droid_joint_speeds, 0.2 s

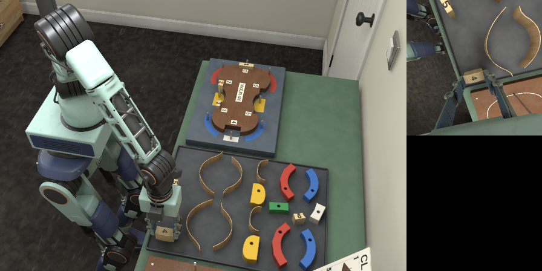R joints 60 31 23 119 -22 33 -112, 347 -274 59, 0 -1 -100, 100 1 0, 51. Torso joints 408. Base. Camera 578 -859 1150, -14 65 -75, 98 20 0

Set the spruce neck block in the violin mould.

[0.09, -0.45, 0.27, 0.03, 0.29, 0.41, -0.09, 0.70, 0.000, 0.000, 0.000, 0.00]
